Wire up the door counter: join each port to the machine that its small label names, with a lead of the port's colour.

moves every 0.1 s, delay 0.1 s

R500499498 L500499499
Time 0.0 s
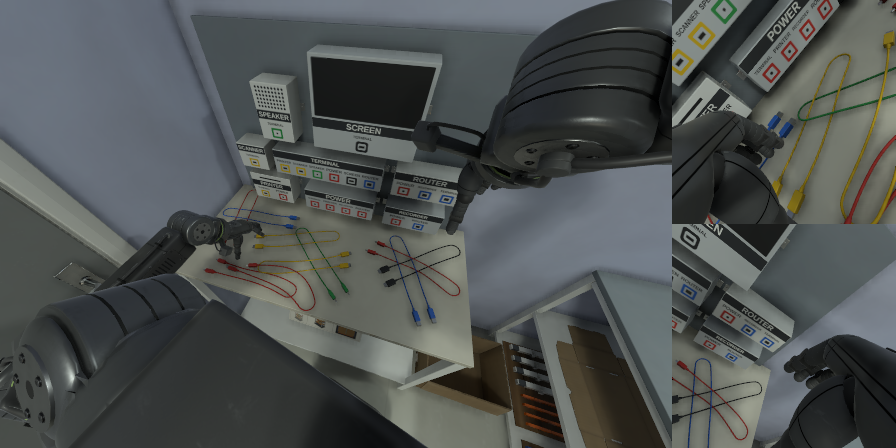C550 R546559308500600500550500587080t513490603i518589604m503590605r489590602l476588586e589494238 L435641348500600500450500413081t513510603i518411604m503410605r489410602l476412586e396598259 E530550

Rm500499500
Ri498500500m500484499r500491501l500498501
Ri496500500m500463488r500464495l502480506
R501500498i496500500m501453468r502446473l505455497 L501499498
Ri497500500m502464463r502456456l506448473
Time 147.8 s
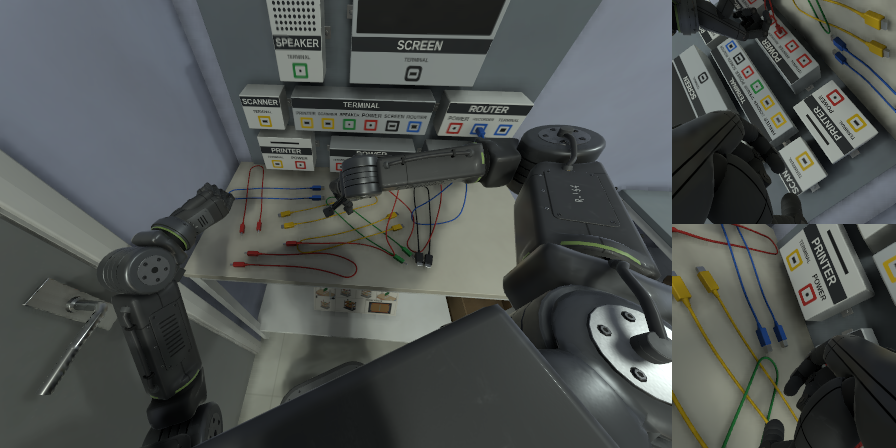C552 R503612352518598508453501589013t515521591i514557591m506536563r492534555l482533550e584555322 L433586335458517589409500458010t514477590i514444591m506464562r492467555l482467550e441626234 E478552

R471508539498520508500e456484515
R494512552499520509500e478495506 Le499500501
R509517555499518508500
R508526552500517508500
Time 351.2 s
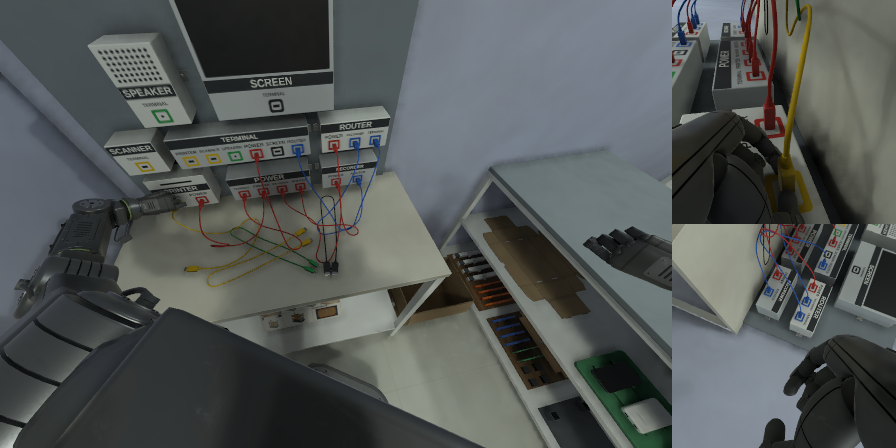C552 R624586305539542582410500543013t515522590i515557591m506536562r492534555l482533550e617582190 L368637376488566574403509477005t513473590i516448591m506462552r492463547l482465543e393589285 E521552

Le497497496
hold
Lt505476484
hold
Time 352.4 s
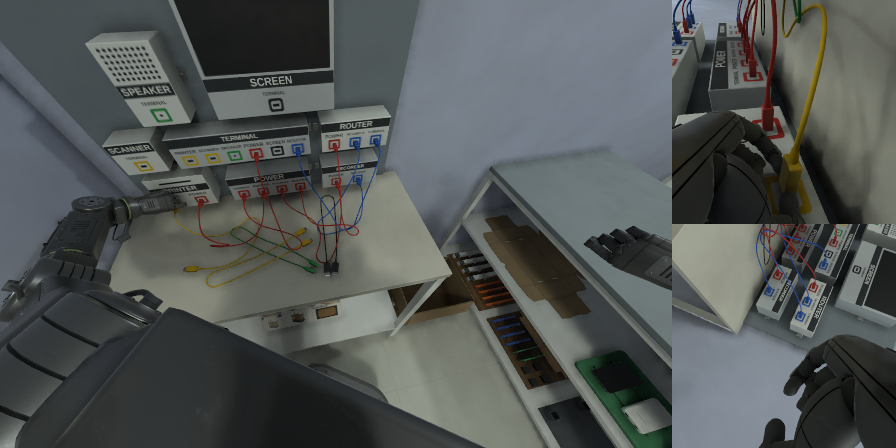C552 R624586305539542582410500543013t515522590i515557591m506536562r492534555l482533550e618581189 L369637375488569571403507477009t513476590i516446592m506462552r492463547l482465543e391587282 E521552

L503501484478504500500i499499500m500501504r500500502l500500502
L502501485479503500500t501501501m500502506r500502505l500502504
L501500488483502500500m500501507r500503504l500501503
L501500492490501500500m500500505r500502505l500502504
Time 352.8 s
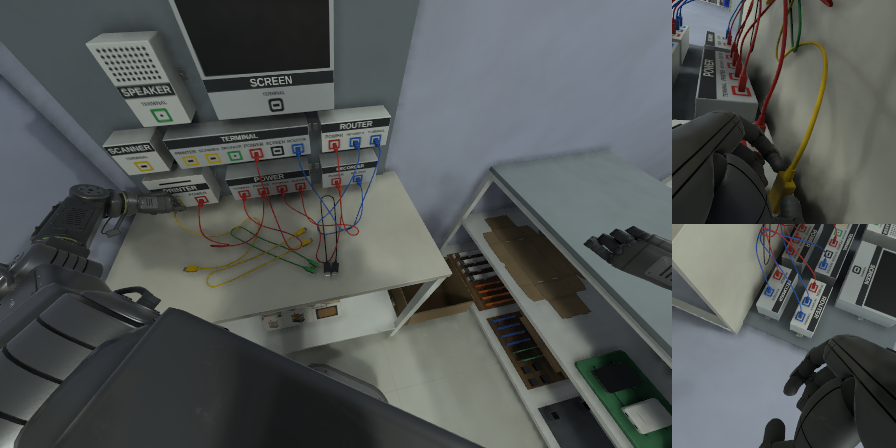C552 R624586305539542582410500543013t515522590i515557591m506536562r492534555l482533550e618581189 L370638369490584553402502479012t513478590i515444592m506463557r492465550l482466545e390582284 E521552

L501499496495501500500r500501503
Lm500500502l501501502
Lm500500502r500500502l501500501
Ll500500501
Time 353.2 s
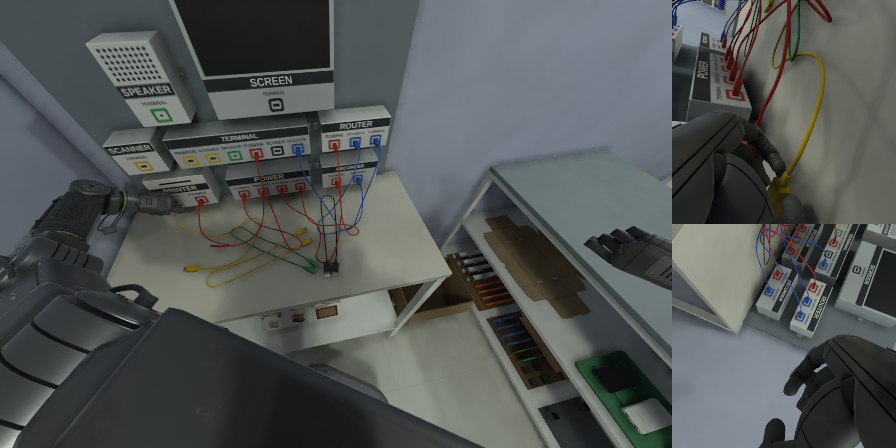C552 R624586305539542582410500543013t515522590i515557591m506536562r492534555l482533550e618581189 L370639368491588547402500480012t514478591i515444592m506463561r492466554l482467548e390581286 E521552

Lt501497500i500503500l500500502
Lt501495500i500505500l500500501
Li500505500
Li500505500
Lt500498500i501505500
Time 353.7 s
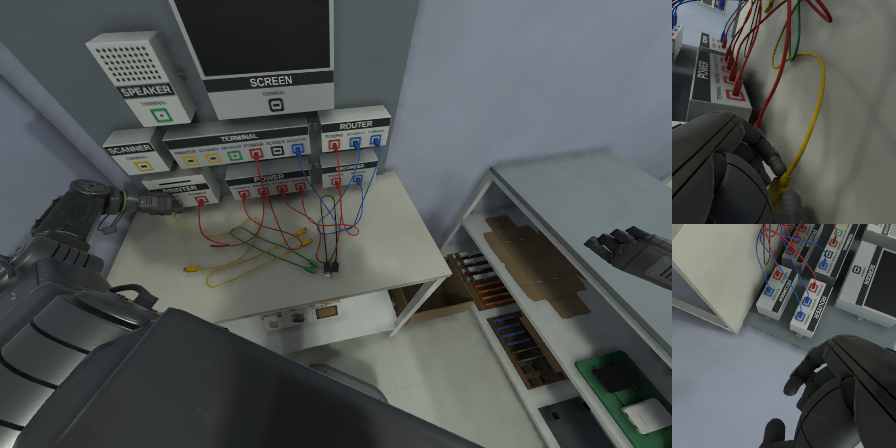C552 R624586305539542582410500543013t515522590i515557591m506536562r492534555l482533550e618581189 L370639368491588547402500480006t515474591i515448592m506463562r492466555l482467550e390581286 E521552

Li501505500
Lt500498500i500500499
Lt500501499i500501499
Lt500498498i500504498
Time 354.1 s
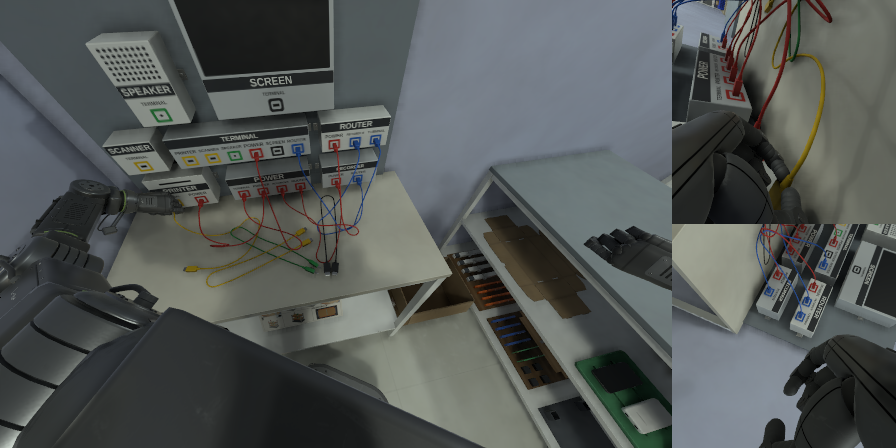C552 R624586305539542582410500543013t515522590i515557591m506536562r492534555l482533550e618581189 L370639368491588547402500480003t515473591i516452592m506463562r492466555l482467550e390581286 E521552

Lt500496497i501507497m500500497r500500498l500500498
Li501505498l501500498
Lt500497499i500503499r500500497
Lm500500497l501500498
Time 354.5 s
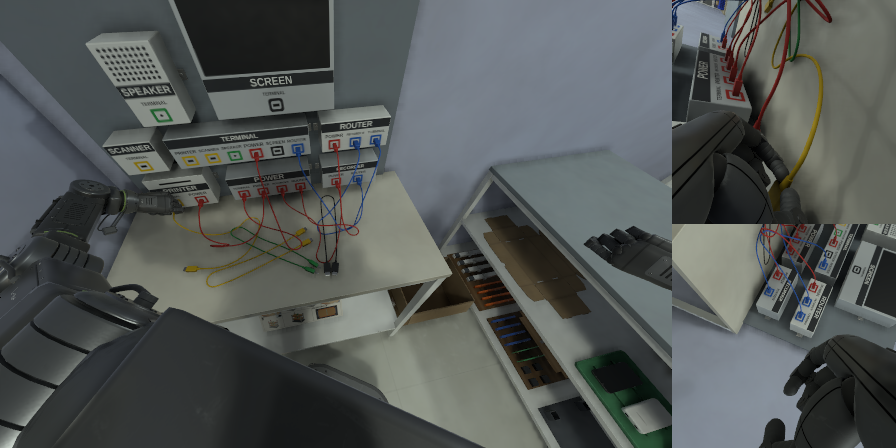C552 R624586305539542582410500543013t515522590i515557591m506536562r492534555l482533550e618581189 L370639368491588547402500480003t515473590i515453592m506463560r492466553l482467548e390581286 E521552

L500498499r500500498
Lm500500497r500499498l500500498
L499497501
L499498503
L499499504l500499499
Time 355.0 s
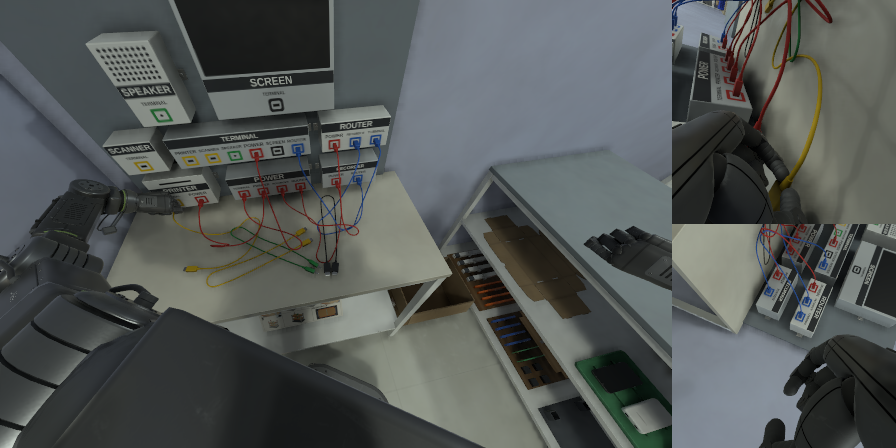C552 R624586305539542582410500543013t515522590i515557591m506536562r492534555l482533550e618581190 L370638368491588547402500480003t515473591i515453592m506463556r492466551l482467546e390580287 E521552

L498500506t501496498i501503498r499499499
L497501507t501495497i501504498m500500499r499499498
L497501508t501494497m500499498l500499499
Li500505499r500499498l500499498
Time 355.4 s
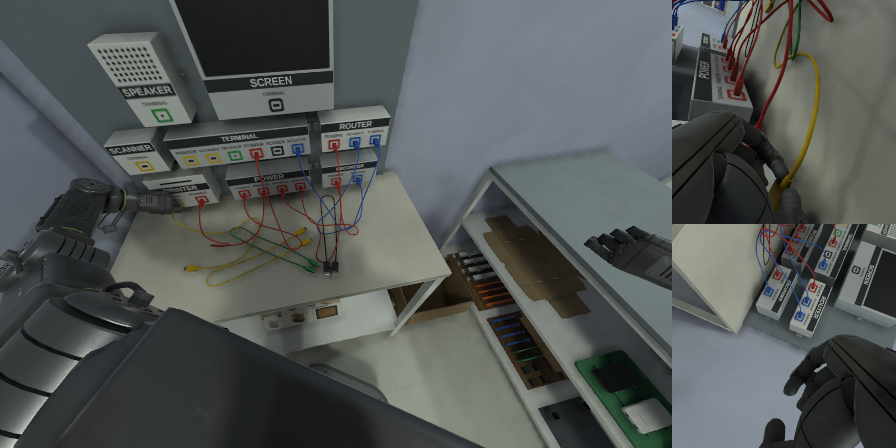C552 R624586305539542582410500543013t515522590i515557591m506536562r492534555l482533550e617581190 L370638370491588547402500481003t515474591i516453590m506463556r491465550l482466545e391581290 E521552

Lt500493497i500506498m500499498r500499498
hold
L498500503
hold
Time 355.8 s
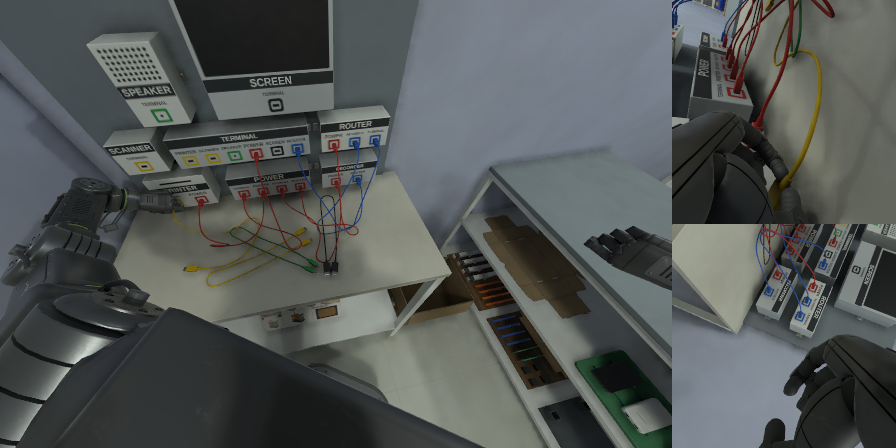C552 R624586305539542582410500543013t515522590i515557591m506536562r492534555l482533550e617581190 L369638370491588547402500481004t515473590i516453590m506462553r491464548l482465543e392580292 E521552

hold
L499500501
L500499499
L501499498
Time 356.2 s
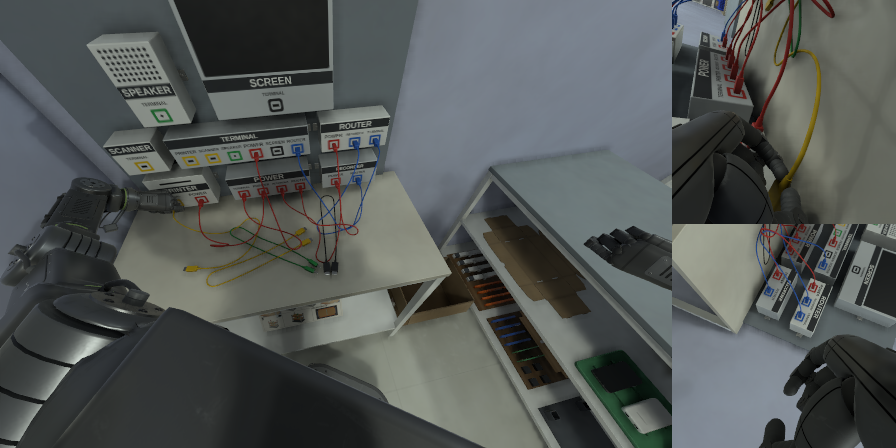C552 R624586305539542582410500543013t515522590i515557591m506536562r492534555l482533550e617581190 L369638370491588547402500481004t515473590i516453590m506462553r491464547l482465543e392580292 E521552

hold
hold
L500499498t501494497i501505498
Lt501496498i501503499
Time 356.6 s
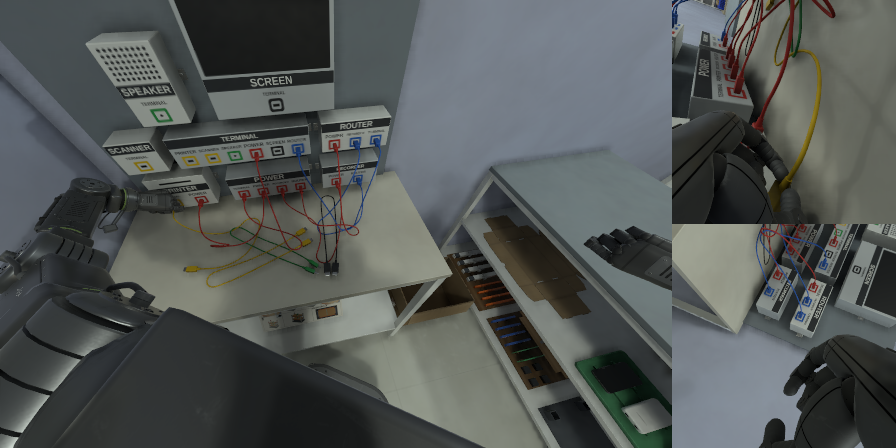C552 R624586305539542582410500543013t515522590i515557591m506536562r492534555l482533550e618581189 L370638369491588547402500480004t515474591i516453591m506462553r491464547l482465543e391580288 E521552

Lt500497498m500501501r500501501l500500501
Lm500501502
Lt500498499i500502499
Lt500499500i500501500m500499500r500499500
Lt500501500i500499500m500499498r500499499l500500499
Lt500502500
Lt500503500i500498500m500500499
Lt500503500i499497500
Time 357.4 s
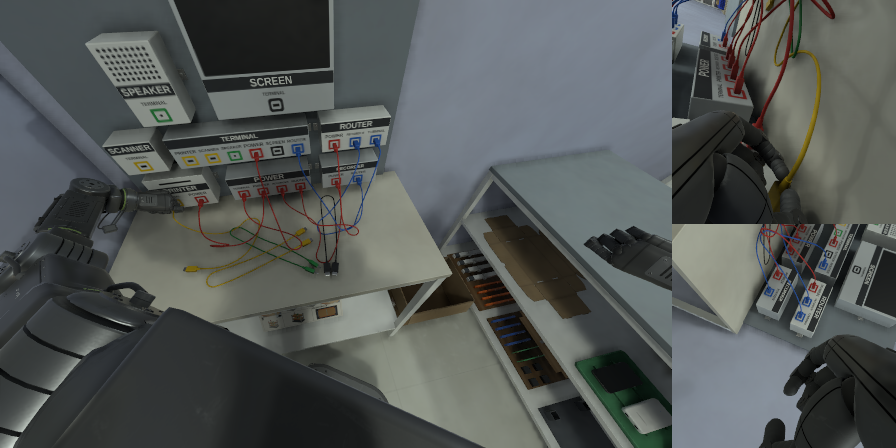C552 R624586305539542582410500543013t515522590i515557591m506536562r492534555l482533550e617581189 L370638369491588547402500480005t514474590i516452591m506462553r491464548l481465543e391580288 E521552

Lt500505500i499492500m500500502r500501501l501500501
Lt500505500i499491500m500501504r500502503l500500502
Lt500503500i499493500m500500505r500501502l500501503
Lm500500505r500501506
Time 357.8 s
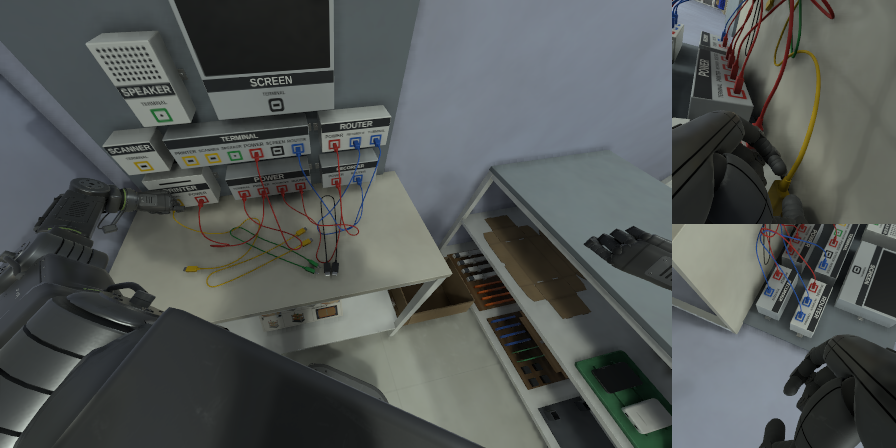C552 R624586305539542582410500543013t515522590i515557591m506536562r492534555l482533550e618581189 L370638369491588547402500480013t514479590i515445591m506462555r492465549l482465544e391580288 E521552

Lt500499500m500500505l501502504
hold
L501498498m500501503r500500502l501501503
L501491493
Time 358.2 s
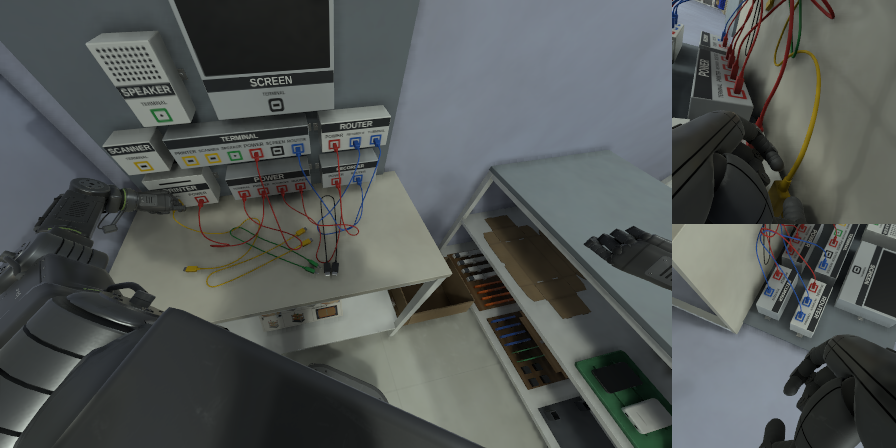C552 R624586305539542582410500543013t515522590i515557591m506536562r492534555l482533550e618581189 L370638369491588547402500480015t514479590i514442591m506463561r492466554l482467548e391580288 E521552

L502483487
L505479476
L509478468
L514483460501494500500e483501436
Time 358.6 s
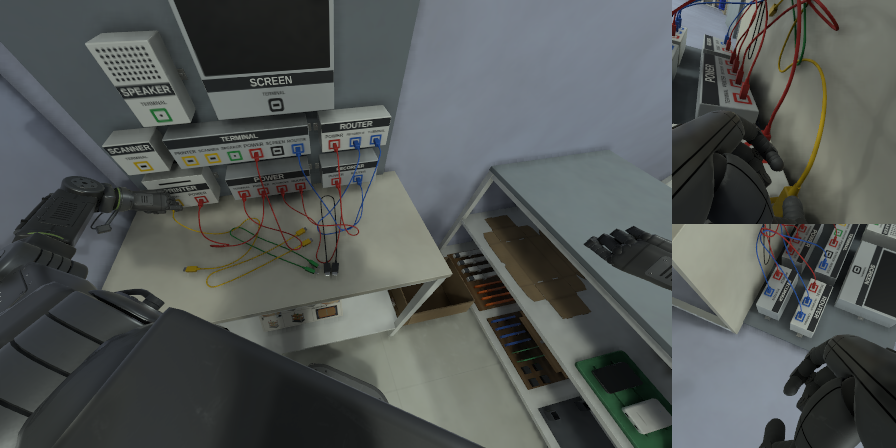C552 R624586305539542582410500543013t515522590i515557591m506536562r492534555l482533550e618581189 L371634365490588547402500480014t514479590i514442591m506463562r492466555l482468549e386578280 E521552

L517487457502485501500e490511426
L517493458503476502500e499520425
L518498463503472502500e508524431
L519503468504470502500e517529440
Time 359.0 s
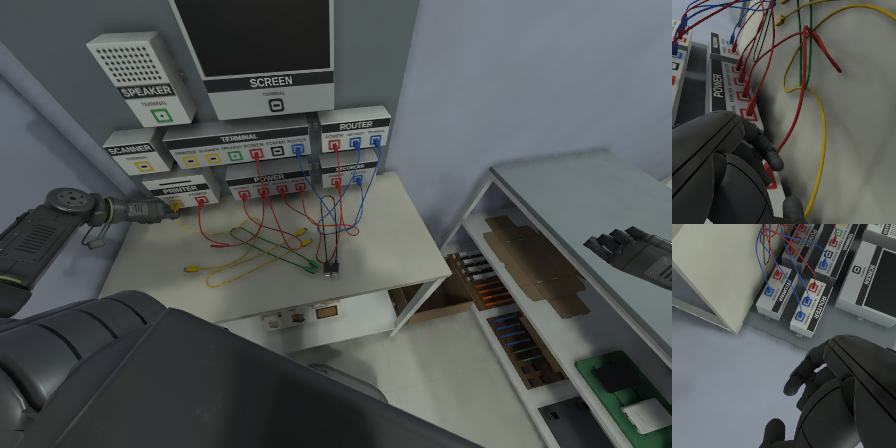C552 R624586305539542582410500543013t515522590i515557591m506536562r492534555l482533550e618581190 L376630352483587546406499466014t514479590i514442591m506463562r492466555l482468549e382580257 E521552

L521505472504469502500e524534448
L521506473504469502500e527532455
L521505474504469502500e531532461
L521506473504469503500e536535467
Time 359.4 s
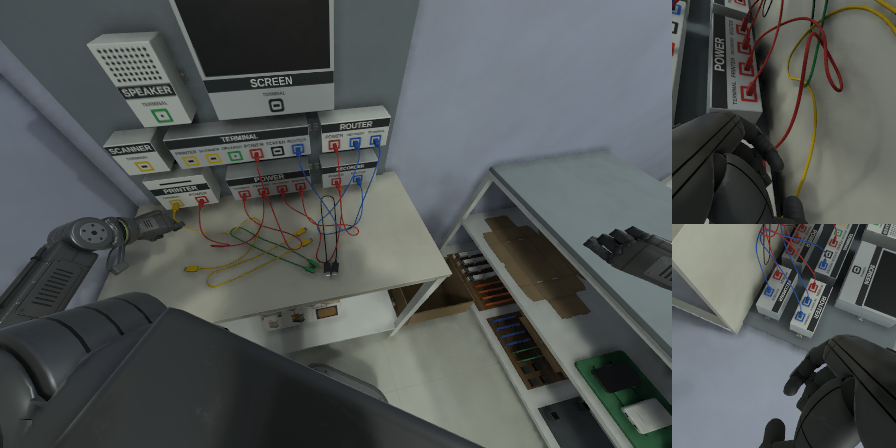C552 R624586305539542582410500543013t515522590i515557591m506536562r492534555l482533550e618581190 L382631342464584540425498434014t514479590i514442591m506463562r492466555l482468549e389591238 E521552

L521506474504469504500e544541473
L519510476503469504500e550543482
L516514479502469504500e552542490
L512520483501469504500e556541498
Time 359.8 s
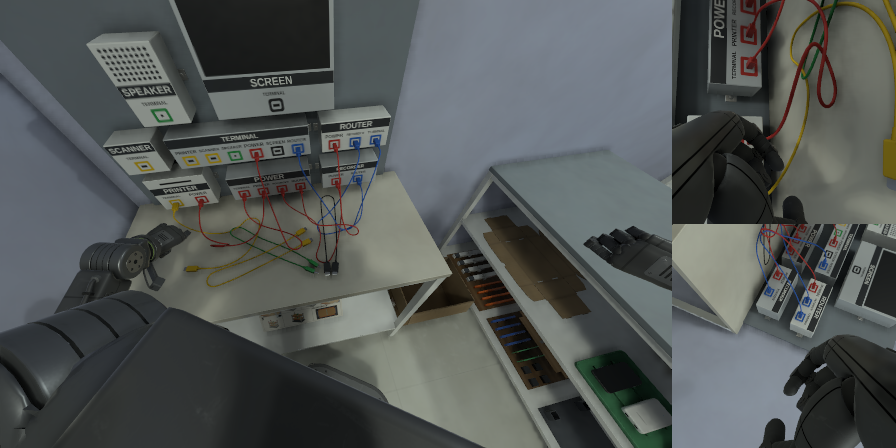C552 R624586305539542582410500543013t515522590i515557591m506536562r492534555l482533550e618581190 L389633332448581527454500411014t514479590i514442591m506463562r492466555l482468549e403604227 E521552

L510525486501469504500e554536504
L508524490500473504500e542526507
L506521492500478504500e526515506
L503513495500486503500e513508504
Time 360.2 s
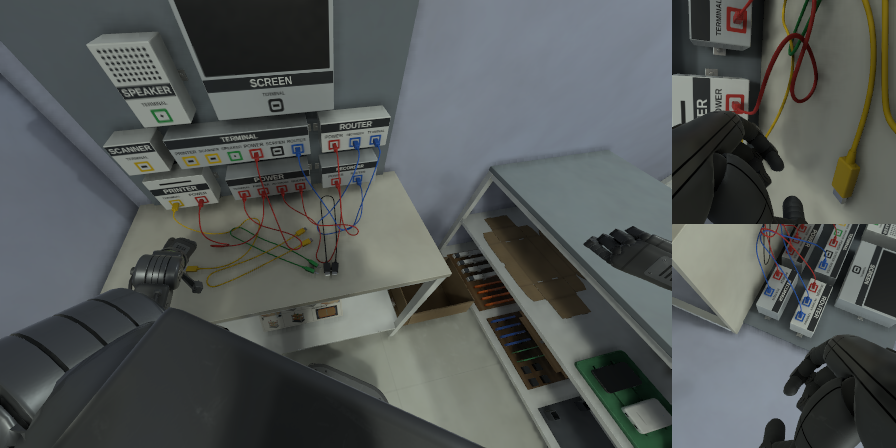C552 R624586305539542582410500543013t515522590i515557591m506536562r492534555l482533550e617581190 L393641326438578507489500401014t514479590i514442591m506463562r492466555l482468549e421617227 E521552

hold
L499502499
hold
hold
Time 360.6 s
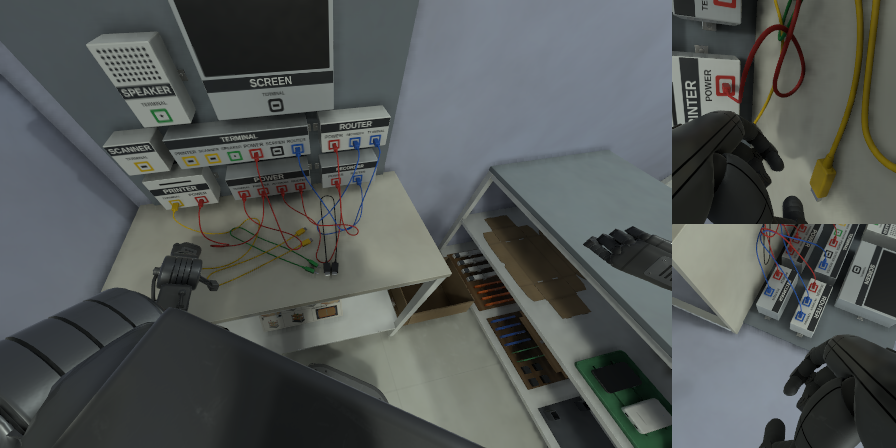C552 R624586305539542582410500543013t515522590i515557591m506536562r492534555l482533550e617581190 L394644325436577499502500400014t514479590i514442591m506463562r492466555l482468549e425619228 E521552

hold
hold
hold
L498501500
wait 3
